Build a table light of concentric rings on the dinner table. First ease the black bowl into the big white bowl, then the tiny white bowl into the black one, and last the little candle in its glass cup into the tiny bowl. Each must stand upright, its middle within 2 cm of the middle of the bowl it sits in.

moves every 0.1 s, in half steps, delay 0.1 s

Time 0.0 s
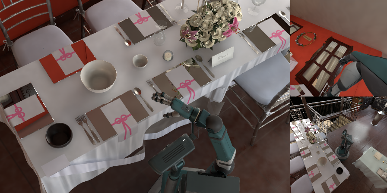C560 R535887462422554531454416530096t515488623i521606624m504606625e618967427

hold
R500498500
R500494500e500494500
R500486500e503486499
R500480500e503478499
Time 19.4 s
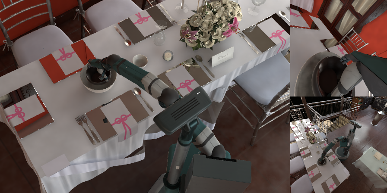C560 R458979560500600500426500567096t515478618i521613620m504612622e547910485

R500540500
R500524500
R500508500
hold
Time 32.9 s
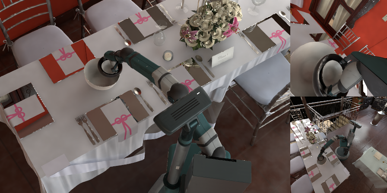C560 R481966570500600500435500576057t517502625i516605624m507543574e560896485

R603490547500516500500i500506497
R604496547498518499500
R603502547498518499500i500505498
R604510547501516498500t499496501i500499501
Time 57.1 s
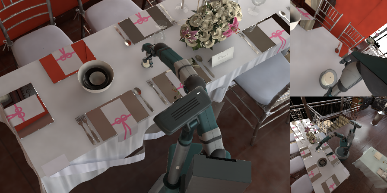C560 R526981592500600500458500591072t515487623i515605624m506544575e575895493

R501510498t500510502i500490502
R499520497t500512502i500489502
R498528499t500508501i500493501
R500528500t500504500i500496500
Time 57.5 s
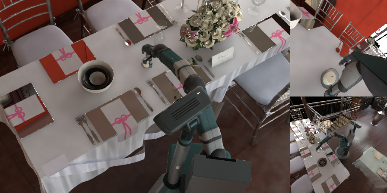C560 R526985592500600500458500591056t515498625i515595626m506543575e575896494

R501524498t500503500
R500518500t500501500i500499500
R500510500t500506501i500494501m500500498
Rt500502500i500499500m500500499
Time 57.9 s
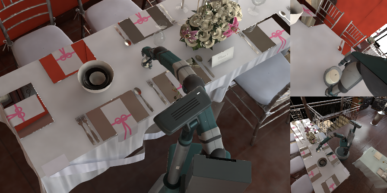C560 R526989592500600500458500591052t515501625i515592626m506543574e574898495

Rt500507500i500493500m500500498
Rt500500499i500500499m500500501
R500500500t500509499i500492499
Rt500509499i500491499
Rt500511500i500489500
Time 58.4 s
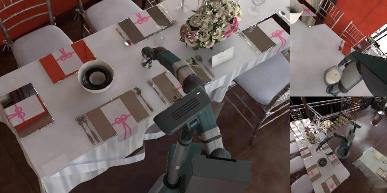C560 R526989592500600500458500591041t515508624i515584625m506543574e574898495

Rt500506500i500501500
Rt500504500i500495500m500500499
Rt501510499i501488499m500500497
Rt501514499i501482498
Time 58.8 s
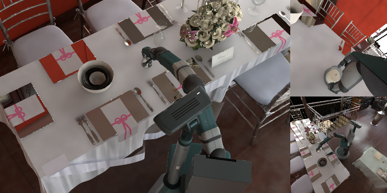C560 R526989592500600500458500591035t515512624i515582625m506543573e575898495

Rm500500497
Rt501516498i502482498m500500497
Ri502483498m500500497
Rm500500497
hold
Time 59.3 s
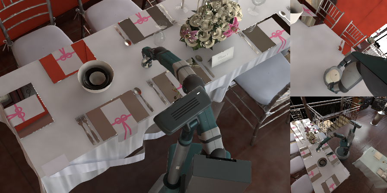C560 R526989592500600500458500591035t515512624i516581625m506544568e574898495

R500498500m500500497
R496486499
R491470495500498500500m500500497
R475452487500494500500
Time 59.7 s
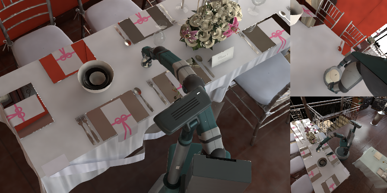C560 R525986592500600500458500591035t515512624i516581625m507544565e575897494

R454440479500492500500
R434438470500488500500m500501499
R422444462500486500500
R413452458500484500500
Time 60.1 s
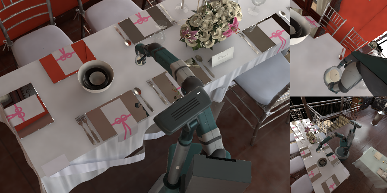C560 R512974586500600500450500587035t515512624i516581625m507544563e571893489

R405456456500484500500
R404462453500484500500
R402468453500484500500
R400474452500484500500
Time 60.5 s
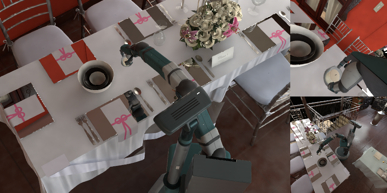C560 R492965576500600500440500580035t515512624i516581625m507545563e564895486

R400480452500484500500
R398484452499484502500
R400488452499484502500
R408500455500486500500
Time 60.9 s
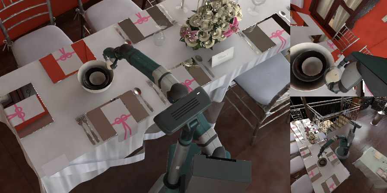C560 R470962566500600500430500572035t515512624i516581625m507545563e554902485

R418510460500488500500
R442518470499492502500
R470522484501496503500
R487514494
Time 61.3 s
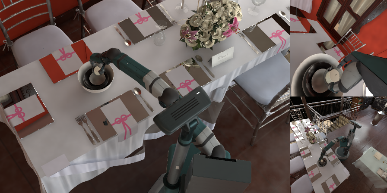C560 R457965560500600500426500567035t515512624i516581625m507545563e547909485

R497504497500498500500
hold
hold
R500514500
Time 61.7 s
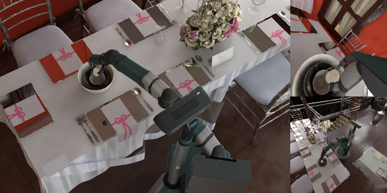C560 R457966560500600500425500567035t515512624i516581625m507545563e547910484

R499532502
R497554501
R500566500
R500560500
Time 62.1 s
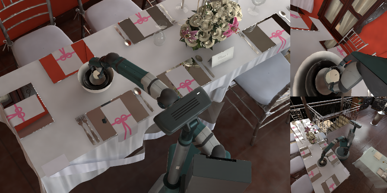C560 R456977560500600500425500567035t515512624i516581625m507545563e546912485

R502550501
R502536501
R500522500
R501508498
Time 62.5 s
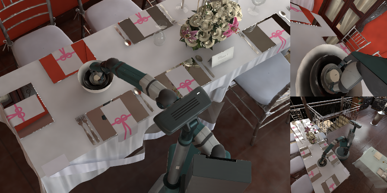C560 R457985560500600500425500567035t515512624i516581625m507545563e545914486

R501502498
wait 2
R500498500t500508499i500491499
R500496500t501500500i500499500
R502494501t500498500i500502500
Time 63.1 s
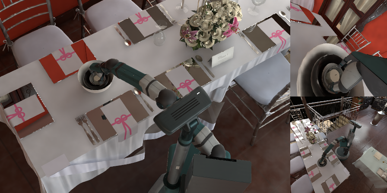C560 R457985560500600500425500567036t515511624i515581625m507545563e545914486

R502490501t500496500i500504500
R500480500t499495500i500506500m500499503
R500466500m500500506
R500446500t500499500i500502500m500499507
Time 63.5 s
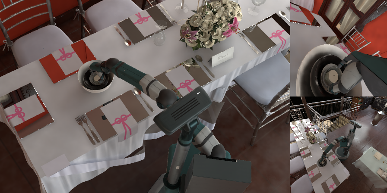C560 R457982560500600500425500567043t515507624i515586625m507544565e545913486

R503426499m500500506
R509414492m500500505
R518410485
R527420477
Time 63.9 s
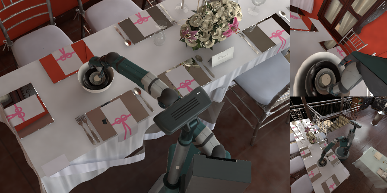C560 R458966559500600500425500567044t515507624i515587625m507544573e548906483

R532434473
R527452477m500500501
R518470485
R509486492
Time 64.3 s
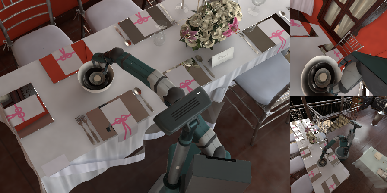C560 R463953554500600500425500567044t515507624i515587625m506544574e554896478

hold
hold
hold
hold
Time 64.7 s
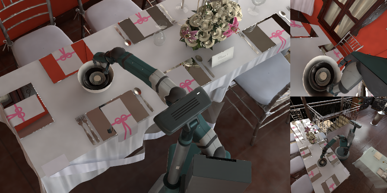C560 R464952554500600500425500567044t515507624i515587625m506544574e554896478

hold
hold
hold
hold
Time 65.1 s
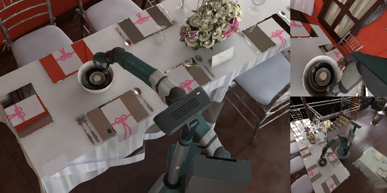C560 R464952554500600500425500567044t515507624i515587625m506544574e554896478

hold
hold
hold
hold
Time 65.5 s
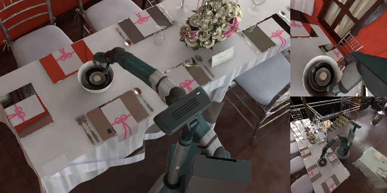C560 R464952554500600500425500567044t515507624i515587625m506544574e554896478

done
